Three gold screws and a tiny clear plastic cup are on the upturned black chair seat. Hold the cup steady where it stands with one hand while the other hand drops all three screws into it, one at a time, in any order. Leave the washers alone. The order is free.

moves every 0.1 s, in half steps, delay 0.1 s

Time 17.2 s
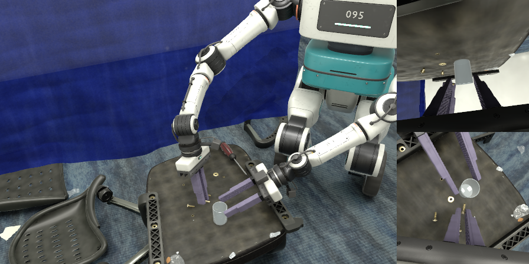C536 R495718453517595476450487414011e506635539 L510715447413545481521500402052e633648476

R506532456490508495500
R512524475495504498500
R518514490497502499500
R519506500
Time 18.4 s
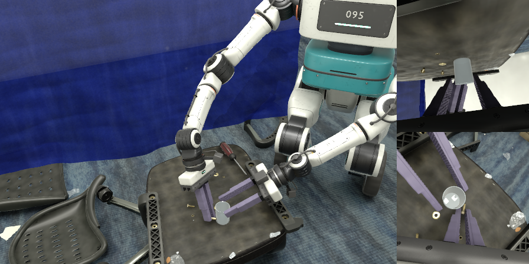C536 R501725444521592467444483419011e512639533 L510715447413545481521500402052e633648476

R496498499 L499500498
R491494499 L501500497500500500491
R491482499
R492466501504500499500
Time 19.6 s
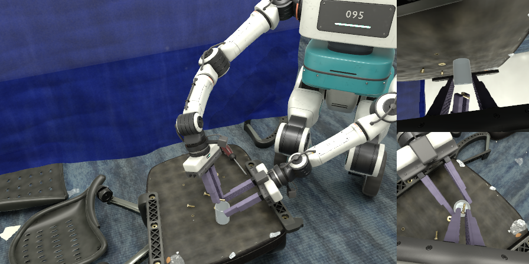C536 R508708448528594481447499415011e509633532 L511715447413545481521500402045e633648476

hold
R500500500
R500500500500500500510
hold
hold
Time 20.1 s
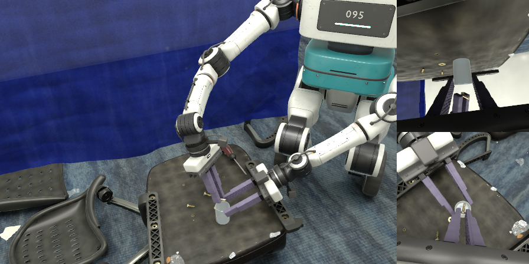C536 R509708448529594482447500415011e508633532 L511715447413545481521500402045e633648476

hold
hold
hold
hold
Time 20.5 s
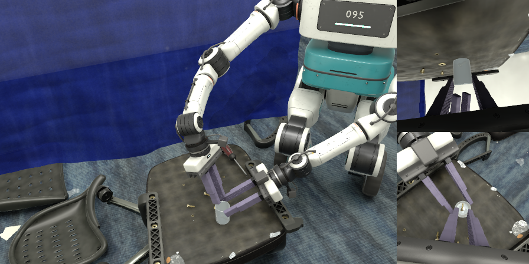C536 R509708448529594482447500415021e508633532 L511715447413545481521500402045e633648476

hold
R498496507501498502511
R493492517501496504500
R484500539505494507500
R477512561505492509500
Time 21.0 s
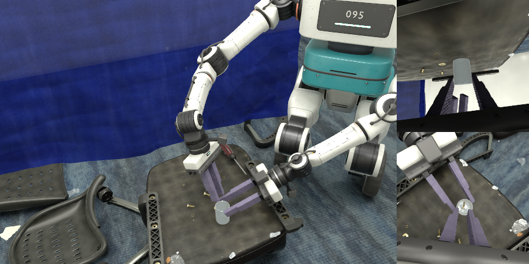C536 R507707451528595483449500414021e507632534 L511715447413545481521500402045e633648476

R472520578506490511500
R470524583506490511500
R471528576508490510500
R477532561508490510500
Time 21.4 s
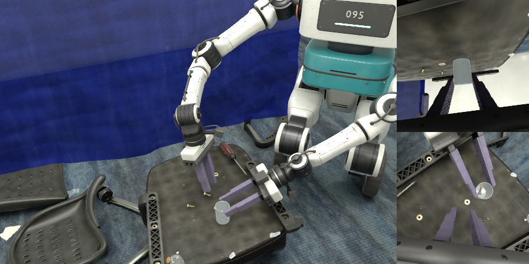C536 R501712468520597489455499411032e503633546 L511715447413545481521500402045e633648476

R487532536505492509500
R494526513
R499514503503498501500
R500504500
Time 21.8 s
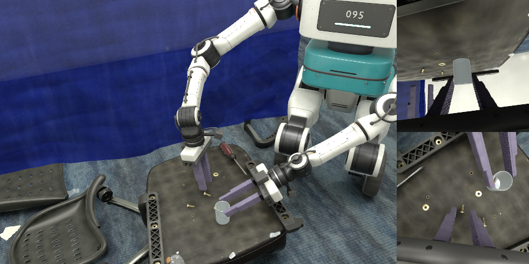C536 R498718474516598493460500409032e502634551 L511715447413545481521500402045e633648476

hold
hold
R500510500
R500522500
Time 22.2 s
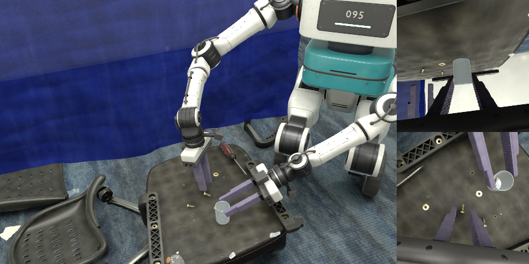C536 R498718474516598493460500408032e502634550 L511715447413545481521500402045e633648476

R500534500
R500540500
R498536501
R498526501
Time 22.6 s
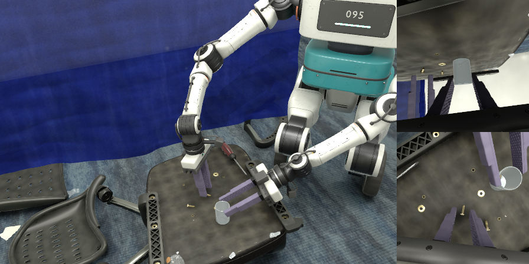C536 R498726474516598494460501408032e504636549 L511715447413545481521500402045e633648476

R500514500
hold
hold
R500498500498500501468
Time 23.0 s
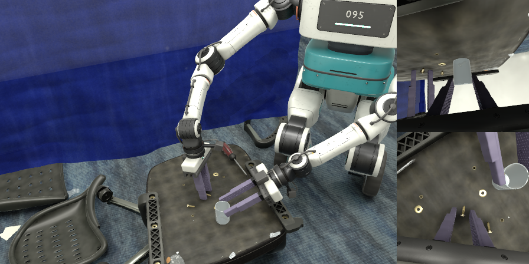C536 R498728474516598493460500408032e505638548 L511715447413545481521500402045e633648476

hold
R500500500500500500500
hold
hold
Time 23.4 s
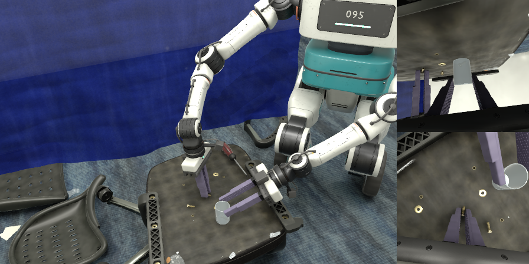C536 R498728474516598493460500408011e505638548 L511715447413545481521500402045e633648476

hold
R500498500
R500488500
R500472500e487482507
R501446496
R502428489500498500500
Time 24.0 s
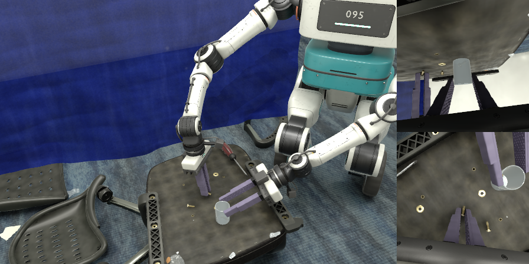C536 R498725474516599493460500408011e504636549 L511715447413545481521500402045e633648477

R510440467502492499500
R517462445502488499500
R518482447500490500500
R511492464500494500500
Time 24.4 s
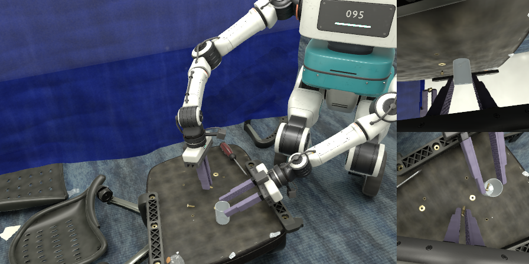C536 R500713467516598494465500406011e503632544 L511715447413545481521500402045e633648477

R504498482
R500500494498498501500
hold
hold
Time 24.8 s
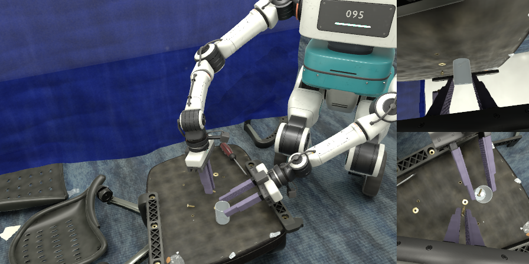C536 R502712462516598494468500405011e505632539 L511715447413545481521500402045e633648477

R500488500500498500500
R504474494500494500500
R515466469500488500500
R529470443502484499500
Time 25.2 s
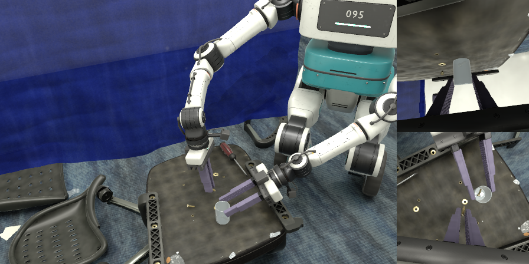C536 R502709462516599494470499405011e504631539 L511715447413545481521500402045e633648477

R534480433502482499500
R531494436500482500500
R518510460499486503500
R507522485499492503510
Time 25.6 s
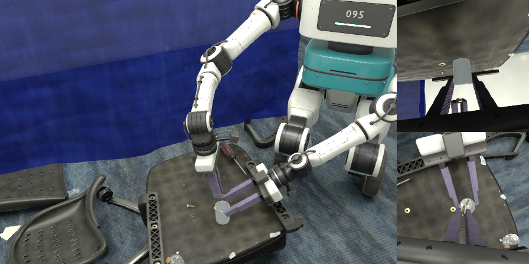C536 R508705451518598497481501402011e511628524 L511715447413545481521500402045e633648477

R501518497
R500508500
hold
hold
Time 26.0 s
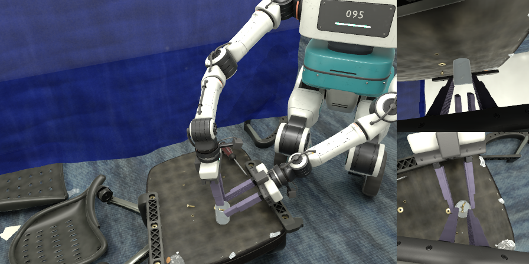C536 R509708447517599498487500401021e514629521 L511715447413545481521500402045e633648477

hold
hold
hold
R494496502501500502511
R484494508500500506500
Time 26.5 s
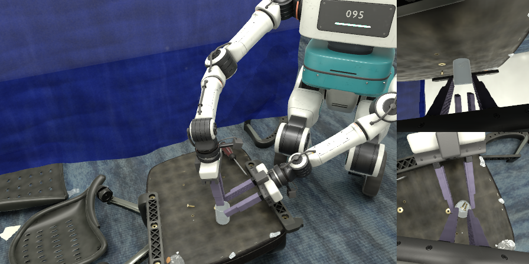C536 R509708447517599498486500401021e514629521 L511715447413545481521500402045e633648477

R462506520501498515500
R444522532503498520500
R431530539503498522500e481500526
R423532542504498524500
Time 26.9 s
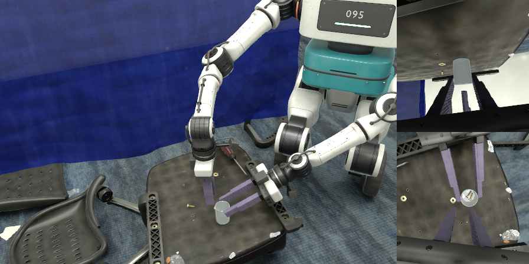C536 R500711452505600499487500401032e511629525 L511715447413545481521500402045e633648477

R427530538503498522500
R436528535503498520500
R454520527501498515500
R474512516501498510500
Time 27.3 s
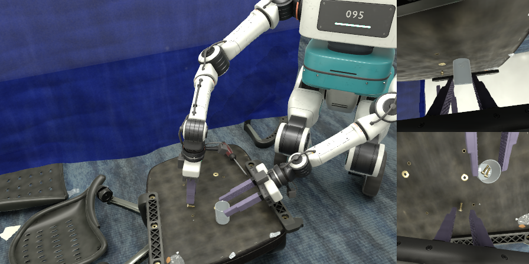C536 R485717460489599501489500401032e508630530 L511715447413545481521500402045e633648476

R486506507
hold
hold
hold
R500508500
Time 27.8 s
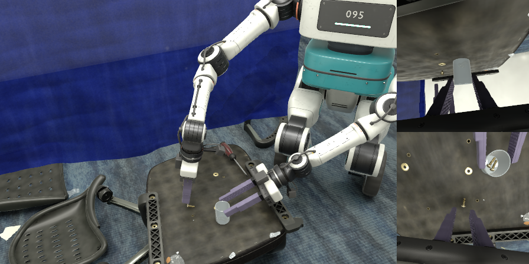C536 R482718462486599502490500401032e508631531 L511715447413545481521500402045e633648476

R500520500
R500534500
R500540500
R500536500
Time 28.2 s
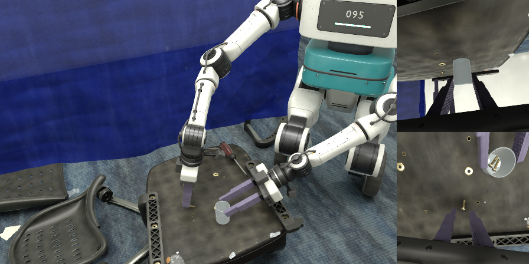C536 R482724462486599502490500401032e510632529 L511715447413545481521500402045e633648476

R497524499
R500512500
R500504500
hold
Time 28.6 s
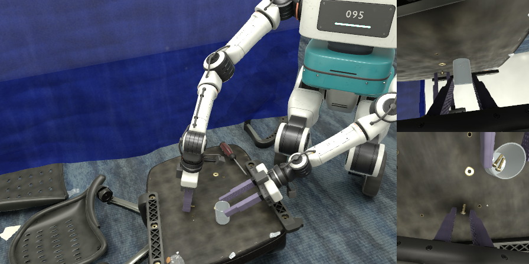C536 R482728462486599502490500401032e512634527 L511715447413545481521500402045e633648476

R500500500500500500468
hold
hold
hold
hold
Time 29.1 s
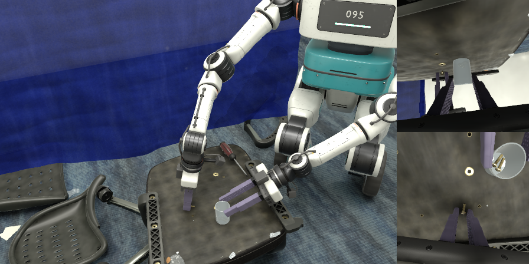C536 R482728462486599502490500401012e512634527 L511715447413545481521500402045e633648476

hold
R500498500
R500488500
R500472500
R501448497
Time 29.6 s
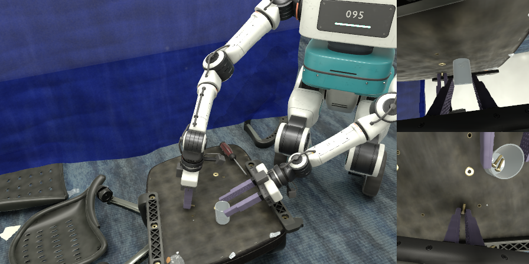C536 R482726462486599502490500401011e512634528 L511715447413545481521500402045e633648476

R506430494e474470516
R524438477501496496500
R539460461502492493500
R537480462500494494500
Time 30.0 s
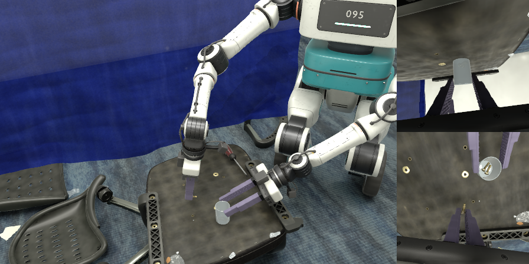C536 R486714458488599501492500400011e508629530 L511715447413545481521500402045e633648477

R525492474499496496500
R513500489
hold
R500500500
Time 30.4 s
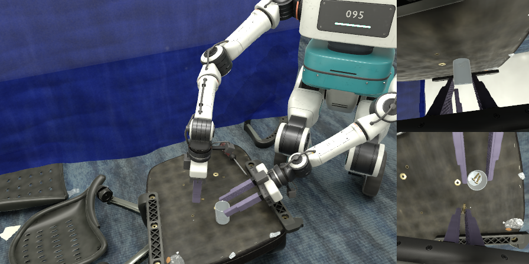C536 R490712453490600501495500400011e510628525 L511715447413545481521500402045e633648477

hold
R500500500
R504494499499498498500
R511488496501494496500
R531488487500492494500
R553490477499490492500
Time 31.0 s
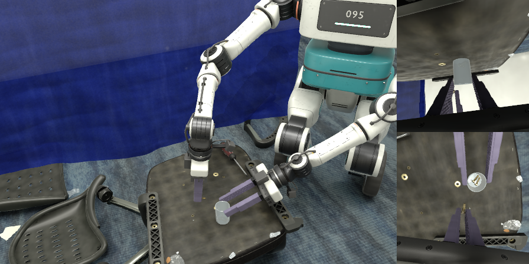C536 R492710453492600500497500400011e510628525 L511715447413545481521500402045e633648477

R563494474501488491500
R559496475501488491500
R544496480500492494500
R528498488499494496510
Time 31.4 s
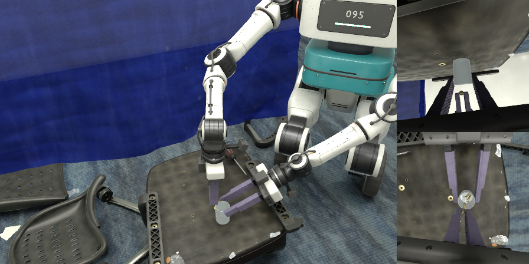C536 R504709448498600500505501400011e513629521 L511715447413545481521500402045e633648477

hold
R504502499
hold
hold
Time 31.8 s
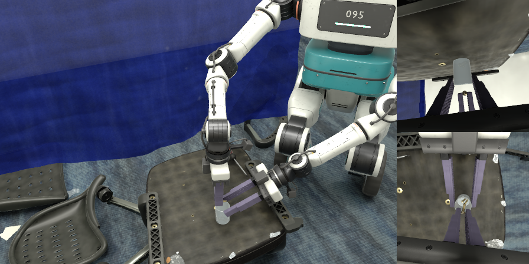C536 R508709446500600500508500400018e514629520 L511715447413545481521500402045e633648477

hold
hold
hold
R500494500
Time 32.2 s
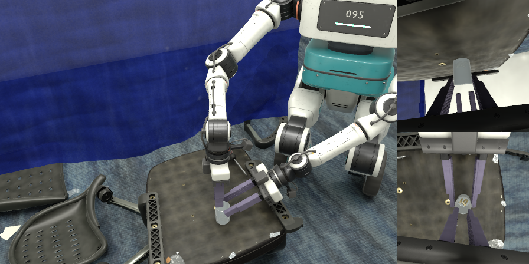C536 R508709446500600500508500400021e514629520 L511715447413545481521500402045e633648477

R500486500
R500482500
R500484500e492488501 L500500500500500500521
R498490501
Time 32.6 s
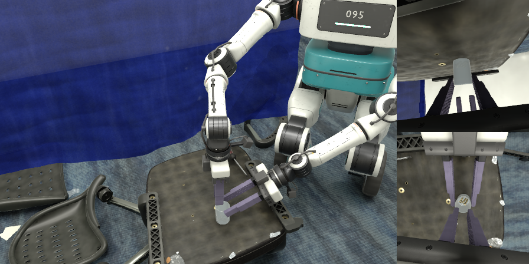C536 R508706446500600500508500400021e513628521 L511715447413545481521500402045e633648477

hold
hold
hold
hold
L500498500
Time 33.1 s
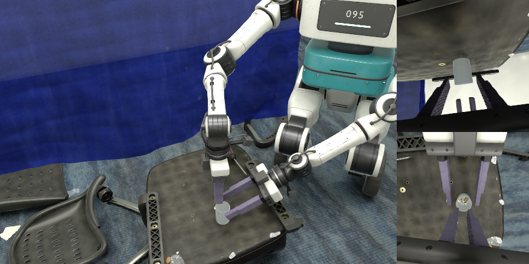C536 R507705447500600500508500400021e513627521 L511715447413545481521500402066e633648477

L509492501
R502500499500500500540 L522486503498500501500
R504502501501500502540 L545478508
R509502501500500506540 L562470514e573476417
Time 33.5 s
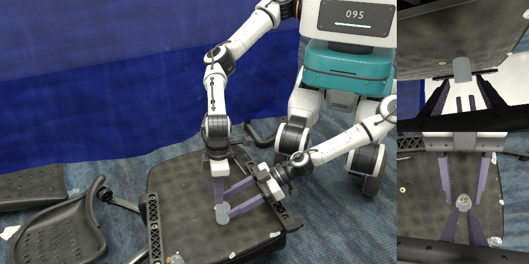C536 R508705446500600500508500400021e513627521 L513714447413545481521500402066e637648471

R515506501498500513540 L573468515e575472423
R517508500500500517522 L571466515e573476441
R517508500499500515500 L555472511e554482462
R513504500499500509500 L534482507
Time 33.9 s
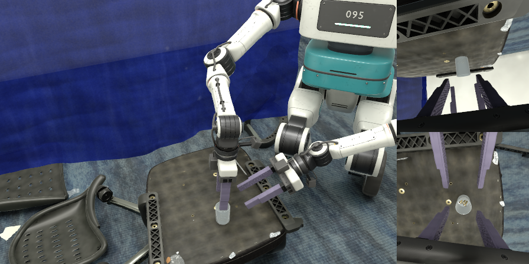C536 R510707447491600499507500400066e513628521 L528707451413545480522499402066e653643456

R504502501499500504500 L516490503
hold
hold
hold
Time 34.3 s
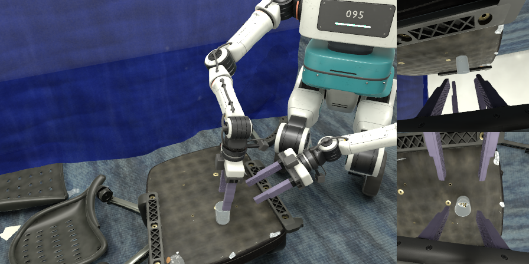C536 R512707447486599499508500400066e513629521 L533704452413545481521499402066e658641453

hold
R498514501
R498530501
R497548499
R496556499
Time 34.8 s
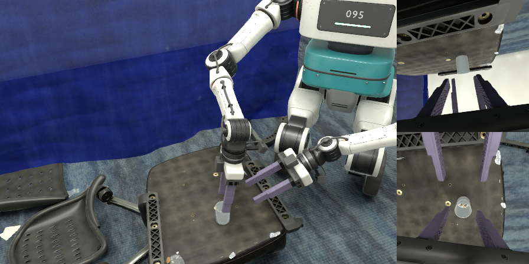C536 R512710447486599499508500400066e514630521 L532704452413545481521499402066e658641453

R496550499
R496536499
R499518498
hold
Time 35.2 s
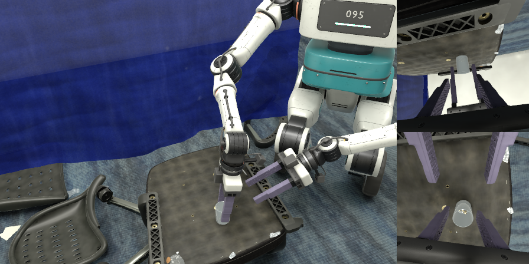C536 R511720447486599499508500400066e518634520 L532704452413545481521499402066e658641453

hold
R500500500500500500477
hold
hold
hold
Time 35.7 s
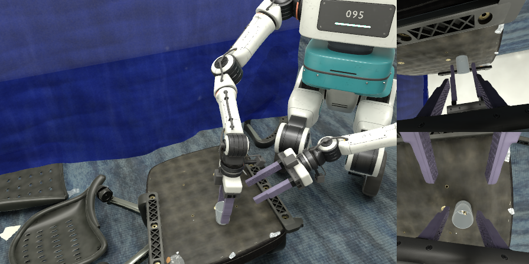C536 R511722447486599499508500400063e518634520 L532704452413544481521499402066e658641453

hold
R500500500500500500496
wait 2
R500498500
R498490501
R491482499
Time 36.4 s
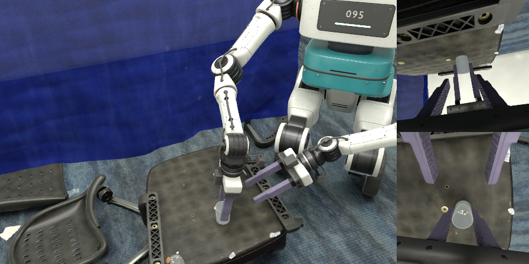C536 R511721447486599499508500400045e518634520 L532704452413545481521499402066e658641453

R467484497
R446492496
R446500496
R456506494
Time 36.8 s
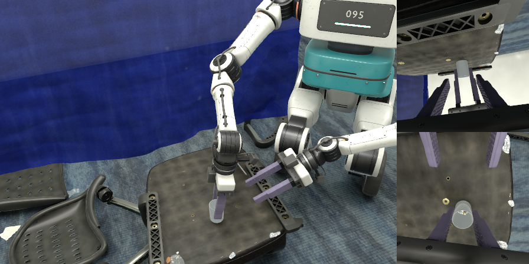C536 R504719446487599499508500400045e517632519 L532704452413545481521499402066e658641453

R473512497
R491518499501500502521
hold
R500504500
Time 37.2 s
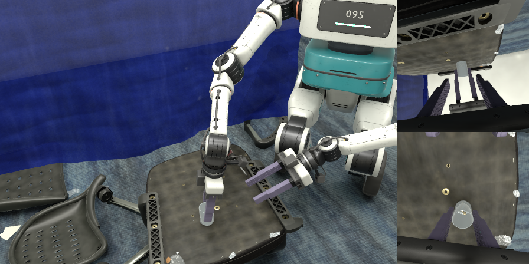C536 R498721445486599499507500400045e520632516 L532704452413545481521499402066e658641453

hold
hold
hold
R500498500
R502484499
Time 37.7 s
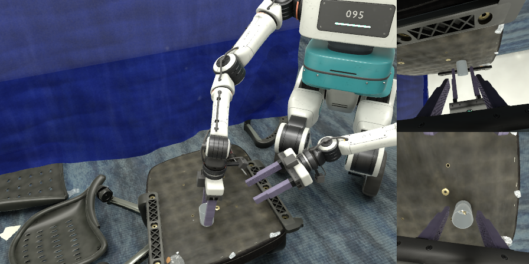C536 R498722445486599499508500400066e520632516 L532704452413544481521499402066e658641453

R504464501500500500524
R508436506e462476526
R514414516
R519408531
